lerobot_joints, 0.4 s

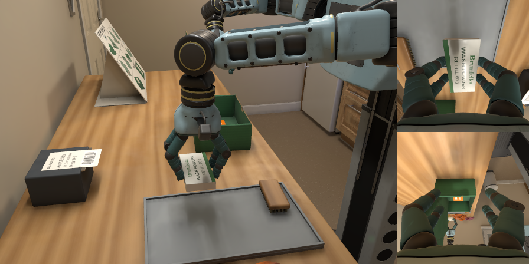R joints 103 84 -103 115 -59 70 30, 413 -247 1019, 4 57 -82, -100 8 0, 78, tips 19 -47 131, 19 47 132, -19 47 132, -19 -47 131. L joints 104 45 -111 74 -79 80 26, 574 301 983, 5 1 -100, 100 -2 5, 49, tips 19 31 131, 19 -34 131, -19 -34 131, -19 32 131. Torso joints 710. Base. Camera 649 832 1322, -13 -89 -44, -99 16 -2
{"right_j1.pos": 103.1, "right_j2.pos": 84.1, "right_j3.pos": -103.2, "right_j4.pos": 115.4, "right_j5.pos": -59.2, "right_j6.pos": 69.9, "right_j7.pos": 30.0, "right_grip.pos": 69, "right_thumb_x.pos": 18.5, "right_thumb_y.pos": -46.6, "right_thumb_z.pos": 131.3, "right_index_x.pos": 18.6, "right_index_y.pos": 47.1, "right_index_z.pos": 131.6, "right_middle_x.pos": -18.6, "right_middle_y.pos": 46.7, "right_middle_z.pos": 131.6, "right_ring_x.pos": -18.6, "right_ring_y.pos": -46.6, "right_ring_z.pos": 131.4, "left_j1.pos": 104.2, "left_j2.pos": 44.7, "left_j3.pos": -111.4, "left_j4.pos": 74.1, "left_j5.pos": -78.8, "left_j6.pos": 79.7, "left_j7.pos": 25.8, "left_grip.pos": 44, "left_thumb_x.pos": 18.6, "left_thumb_y.pos": 31.3, "left_thumb_z.pos": 130.6, "left_index_x.pos": 18.6, "left_index_y.pos": -34.4, "left_index_z.pos": 130.8, "left_middle_x.pos": -18.6, "left_middle_y.pos": -33.7, "left_middle_z.pos": 130.8, "left_ring_x.pos": -18.6, "left_ring_y.pos": 32.1, "left_ring_z.pos": 130.8, "t1.pos": 710.0, "forward.pos": 0.0, "left.pos": 0.0, "turn_left.pos": 0.0}

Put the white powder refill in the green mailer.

{"right_j1.pos": 103.1, "right_j2.pos": 84.1, "right_j3.pos": -103.2, "right_j4.pos": 115.4, "right_j5.pos": -59.2, "right_j6.pos": 69.9, "right_j7.pos": 30.1, "right_grip.pos": 70, "right_thumb_x.pos": 18.5, "right_thumb_y.pos": -46.9, "right_thumb_z.pos": 131.2, "right_index_x.pos": 18.6, "right_index_y.pos": 47.5, "right_index_z.pos": 131.5, "right_middle_x.pos": -18.6, "right_middle_y.pos": 47.1, "right_middle_z.pos": 131.5, "right_ring_x.pos": -18.6, "right_ring_y.pos": -47.0, "right_ring_z.pos": 131.4, "left_j1.pos": 107.1, "left_j2.pos": 46.7, "left_j3.pos": -110.5, "left_j4.pos": 95.4, "left_j5.pos": -80.3, "left_j6.pos": 79.5, "left_j7.pos": 43.7, "left_grip.pos": 31, "left_thumb_x.pos": 18.6, "left_thumb_y.pos": 24.0, "left_thumb_z.pos": 129.9, "left_index_x.pos": 18.6, "left_index_y.pos": -21.1, "left_index_z.pos": 129.1, "left_middle_x.pos": -18.6, "left_middle_y.pos": -20.6, "left_middle_z.pos": 129.1, "left_ring_x.pos": -18.6, "left_ring_y.pos": 20.7, "left_ring_z.pos": 129.1, "t1.pos": 710.0, "forward.pos": -0.3, "left.pos": -0.2, "turn_left.pos": 0.0}
